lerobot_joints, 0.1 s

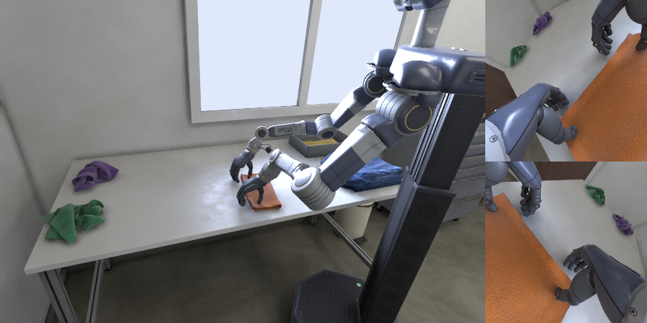R joints 22 41 -53 50 53 -51 -40, 590 -119 824, -4 -4 -100, 68 73 -6, 48, tips 15 15 124, 21 78 125, 4 78 125, -13 79 122, -28 81 109. L joints 24 44 -96 76 12 -67 81, 501 52 824, -6 -1 -100, -99 -15 6, 47, tips 15 -16 124, 21 -78 125, 4 -78 125, -12 -79 121, -28 -81 110. Torso joints 693. Base. Camera 285 961 1491, 25 -85 -46, -95 -30 4
{"right_j1.pos": 22.4, "right_j2.pos": 40.7, "right_j3.pos": -53.0, "right_j4.pos": 50.0, "right_j5.pos": 53.4, "right_j6.pos": -51.4, "right_j7.pos": -40.0, "right_grip.pos": 50, "right_thumb_x.pos": 15.2, "right_thumb_y.pos": 15.4, "right_thumb_z.pos": 124.1, "right_index_x.pos": 20.6, "right_index_y.pos": 78.4, "right_index_z.pos": 125.0, "right_middle_x.pos": 3.7, "right_middle_y.pos": 78.4, "right_middle_z.pos": 125.2, "right_ring_x.pos": -12.6, "right_ring_y.pos": 78.9, "right_ring_z.pos": 121.8, "right_little_x.pos": -27.9, "right_little_y.pos": 80.7, "right_little_z.pos": 108.9, "left_j1.pos": 23.9, "left_j2.pos": 44.4, "left_j3.pos": -96.4, "left_j4.pos": 76.0, "left_j5.pos": 11.7, "left_j6.pos": -67.0, "left_j7.pos": 80.8, "left_grip.pos": 49, "left_thumb_x.pos": 15.0, "left_thumb_y.pos": -15.9, "left_thumb_z.pos": 123.9, "left_index_x.pos": 20.7, "left_index_y.pos": -78.4, "left_index_z.pos": 124.9, "left_middle_x.pos": 3.7, "left_middle_y.pos": -77.9, "left_middle_z.pos": 125.0, "left_ring_x.pos": -12.4, "left_ring_y.pos": -78.8, "left_ring_z.pos": 121.3, "left_little_x.pos": -27.7, "left_little_y.pos": -81.3, "left_little_z.pos": 109.6, "t1.pos": 692.7, "forward.pos": 0.0, "left.pos": 0.0, "turn_left.pos": 0.0}

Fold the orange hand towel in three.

{"right_j1.pos": 22.2, "right_j2.pos": 40.7, "right_j3.pos": -52.8, "right_j4.pos": 49.5, "right_j5.pos": 53.6, "right_j6.pos": -51.1, "right_j7.pos": -40.4, "right_grip.pos": 50, "right_thumb_x.pos": 15.2, "right_thumb_y.pos": 14.6, "right_thumb_z.pos": 124.2, "right_index_x.pos": 20.6, "right_index_y.pos": 78.2, "right_index_z.pos": 125.0, "right_middle_x.pos": 4.1, "right_middle_y.pos": 78.6, "right_middle_z.pos": 125.5, "right_ring_x.pos": -12.6, "right_ring_y.pos": 78.7, "right_ring_z.pos": 121.8, "right_little_x.pos": -27.9, "right_little_y.pos": 81.4, "right_little_z.pos": 109.3, "left_j1.pos": 23.7, "left_j2.pos": 44.3, "left_j3.pos": -96.4, "left_j4.pos": 75.7, "left_j5.pos": 11.6, "left_j6.pos": -66.7, "left_j7.pos": 80.9, "left_grip.pos": 50, "left_thumb_x.pos": 15.2, "left_thumb_y.pos": -15.6, "left_thumb_z.pos": 124.0, "left_index_x.pos": 20.6, "left_index_y.pos": -78.5, "left_index_z.pos": 124.8, "left_middle_x.pos": 3.7, "left_middle_y.pos": -78.0, "left_middle_z.pos": 125.0, "left_ring_x.pos": -12.5, "left_ring_y.pos": -78.6, "left_ring_z.pos": 121.3, "left_little_x.pos": -27.7, "left_little_y.pos": -81.2, "left_little_z.pos": 109.6, "t1.pos": 692.7, "forward.pos": 0.2, "left.pos": 0.1, "turn_left.pos": 0.0}
